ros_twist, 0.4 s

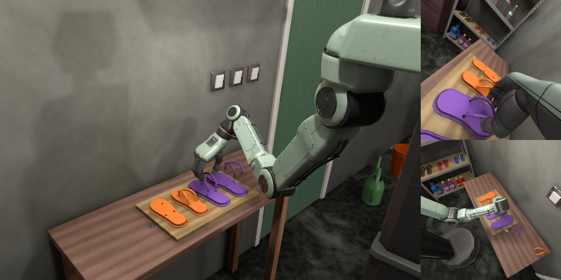R 594 -185 899, 13 -6 -99, 30 95 -1, 39, tips 20 25 148, 30 87 150, 8 79 150, -14 52 67. Camera -122 769 1616, 54 -73 -43, -79 -62 5

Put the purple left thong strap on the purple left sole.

twist: {linear: {x: 0.001, y: 0.000, z: -0.021}, angular: {x: 0.00, y: -0.02, z: 0.00}}
gripper: {position: 0.024}
thumb: {thumb_x: 0.000, thumb_y: 0.000, thumb_z: 0.000}
index: {index_x: 0.000, index_y: 0.000, index_z: 0.000}
middle: {middle_x: 0.000, middle_y: 0.000, middle_z: 0.000}
ring: {ring_x: 0.000, ring_y: 0.000, ring_z: 0.000}
